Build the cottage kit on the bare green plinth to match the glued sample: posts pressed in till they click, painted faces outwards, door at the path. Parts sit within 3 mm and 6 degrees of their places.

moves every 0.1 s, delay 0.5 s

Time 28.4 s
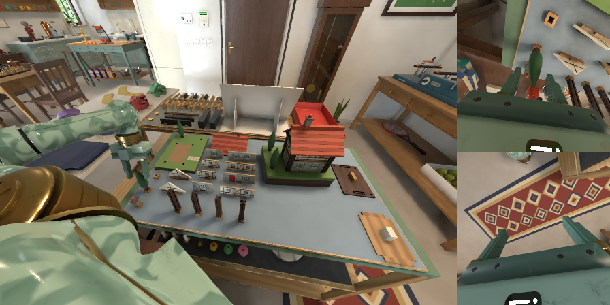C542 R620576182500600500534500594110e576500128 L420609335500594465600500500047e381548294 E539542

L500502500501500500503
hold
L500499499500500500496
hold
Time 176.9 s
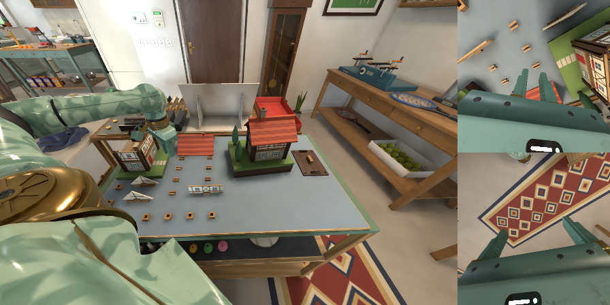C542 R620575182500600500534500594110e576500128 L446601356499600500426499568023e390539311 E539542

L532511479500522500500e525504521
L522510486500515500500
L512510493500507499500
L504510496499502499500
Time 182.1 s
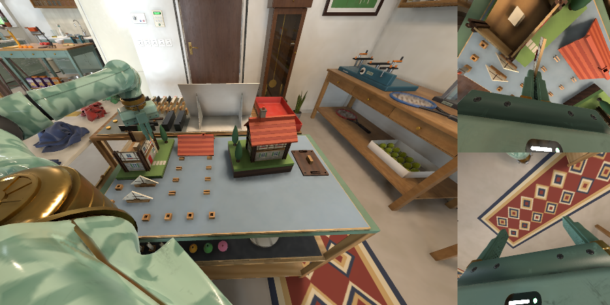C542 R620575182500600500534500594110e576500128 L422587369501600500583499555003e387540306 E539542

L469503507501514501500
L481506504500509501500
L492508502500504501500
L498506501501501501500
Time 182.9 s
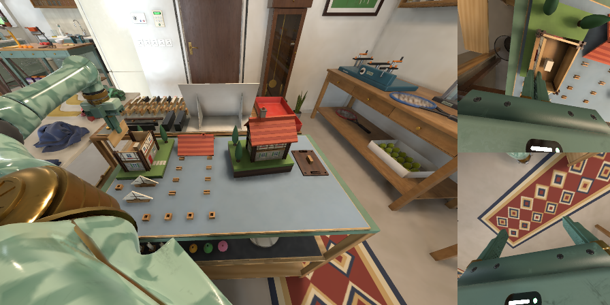C542 R620575182500600500534500594110e576500128 L389587377501600499600499506003e386542305 E539542

L501502499499500500500
L501504497
L501505498499500500500
L500505499
L500505500
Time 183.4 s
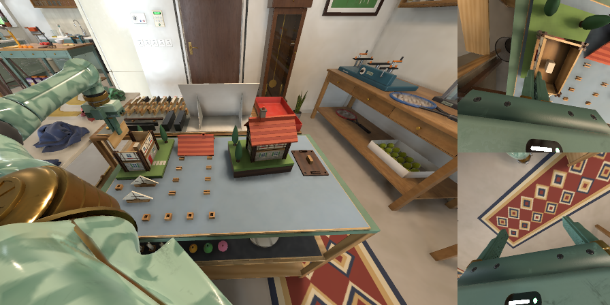C542 R620575182500600500534500594110e576500128 L389589377500600500600500506003e386542305 E539542

L500504500
L500502499
hold
L500500500
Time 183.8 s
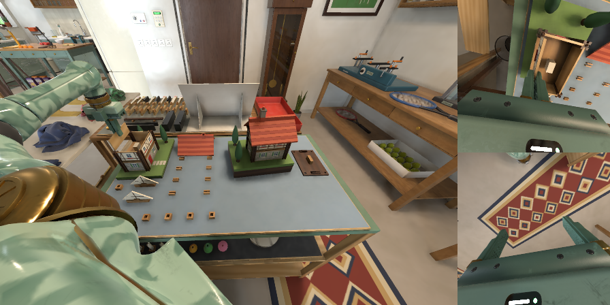C542 R620575182500600500534500594110e576500128 L389590376500600499600500506003e386542305 E539542

hold
hold
hold
L500506500
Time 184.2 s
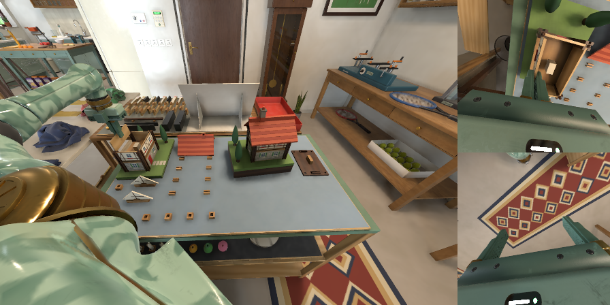C542 R620575182500600500534500594110e576500128 L389592376500600499600500506003e386542305 E539542

L500512500
L500518499
L500521499
L499517500
L500511500
L500507500
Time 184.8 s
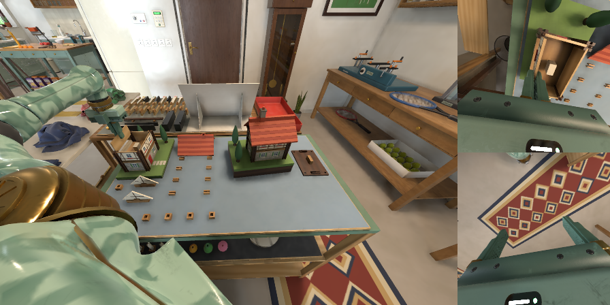C542 R620575182500600500534500594110e576500128 L389594376500600499600500506003e386542305 E539542

L500505499
L500503500
hold
hold
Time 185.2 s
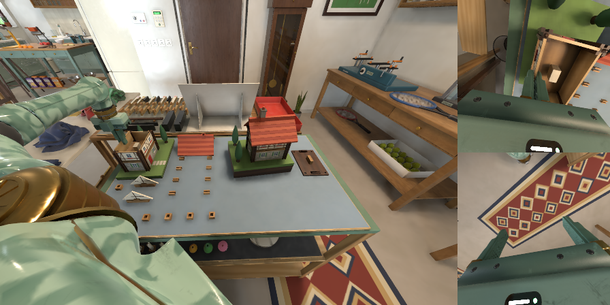C542 R620575182500600500534500594110e576500128 L389602376500600499600500506003e386543304 E539542

hold
L500501500499501500514
L500501500499501500513
L500501500500500500500
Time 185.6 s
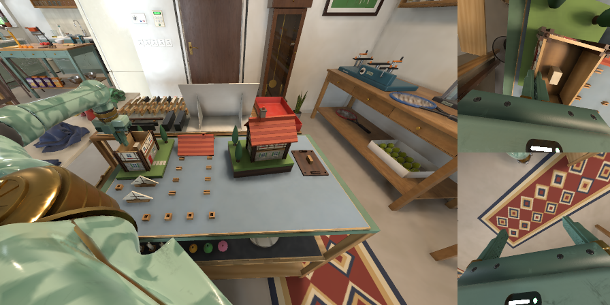C542 R620575182500600500534500594110e576500128 L389603376500600499600500506003e386543304 E539542

hold
L500497499
L500493499
L500487500
L500480500
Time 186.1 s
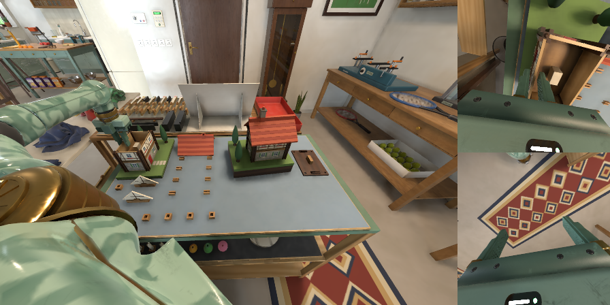C542 R620575182500600500534500594110e576500128 L389604376500600499600500505016e386543305 E539542

L500479499
L500485499
L500491500
hold
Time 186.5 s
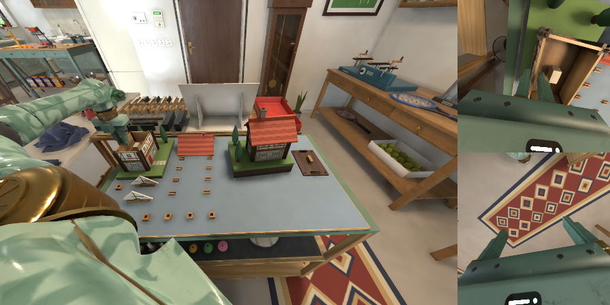C542 R620575182500600500534500594110e576500128 L389602376500600499600500505016e386543304 E539542

L500499500
hold
hold
B502498498
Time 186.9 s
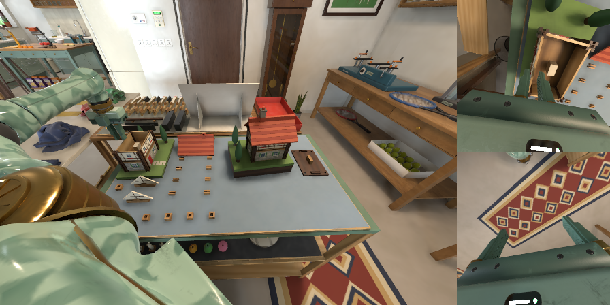C542 R620575182500600500534500594110e576500128 L389594376500600499600500505016e386542304 E539542

B506493493
B512486487
B519478481
B524471476
B528467472
B531464469
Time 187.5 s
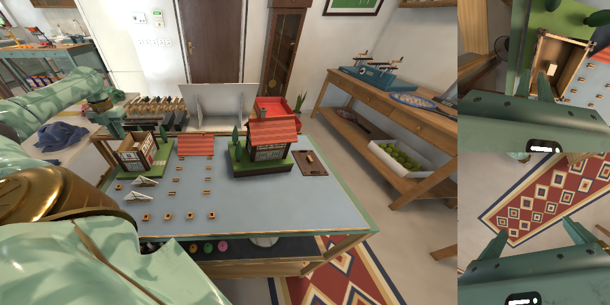C542 R620575182500600500534500594110e576500128 L389594376500600499600500505016e386542304 E539542

B532462467
B531462468
B530464469
B527469474
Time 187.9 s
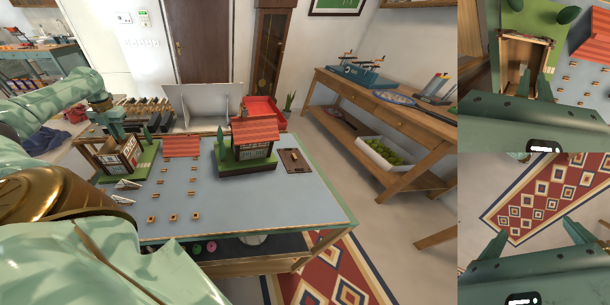C542 R620575182500600500534500594110e576500128 L389594376500600499600500505016e386542304 E539542

B523474479
B517480483
B510488489
hold
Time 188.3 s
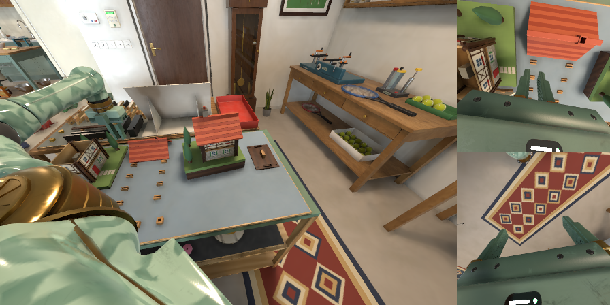C542 R620575182500600500534500594110e576500128 L389594376500600499600500505016e386542304 E539542

hold
hold
hold
hold
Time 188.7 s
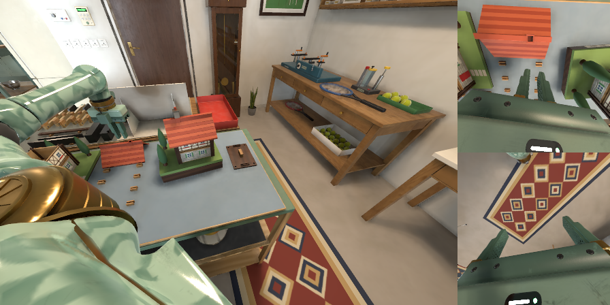C542 R624576181499600500534500594110e581501128 L393594375499600499600501505016e388542303 E539542

hold
hold
hold
hold
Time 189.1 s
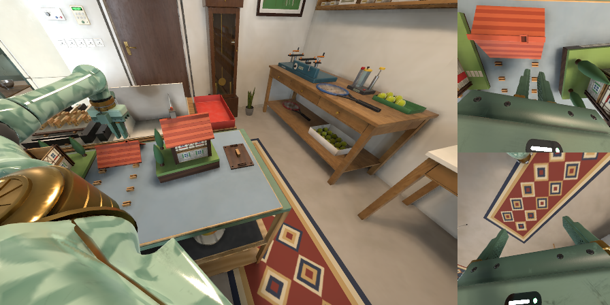C542 R624575181500600500534500594110e584501128 L393595375500600499600500505016e391542303 E539542

hold
R501502500
R502502500 L502500499e501493500
Le500489499
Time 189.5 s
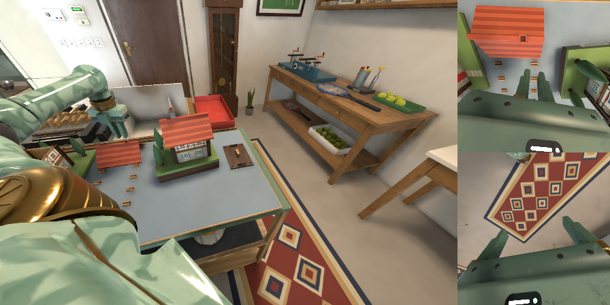C542 R624575181500600500534500594110e583501128 L393594375500600499600500505016e391542303 E539542

Le501489502
Le501489501
L502500500e502487502
Le502487501
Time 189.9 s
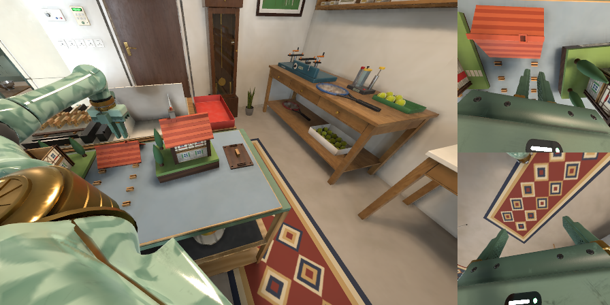C542 R624575181500600500534500594110e583501128 L393594375500600499600500505016e390542303 E539542

Le503488503
Le503488502
Le504488503
Le505486504
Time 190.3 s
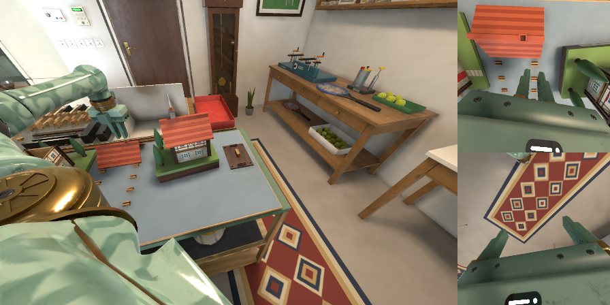C542 R624576181500600500534500594110e583501128 L393594375500600499600500505016e390537303 E539542

Le505488504
Le506487505
Le507487506
L502500500e507489506
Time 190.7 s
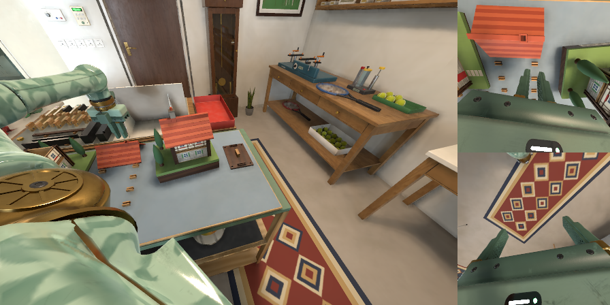C542 R624576181500600500534500594110e583501128 L393594375500600499600500505016e391530303 E539542

Le508489507
Le509489508
hold
Le503501504
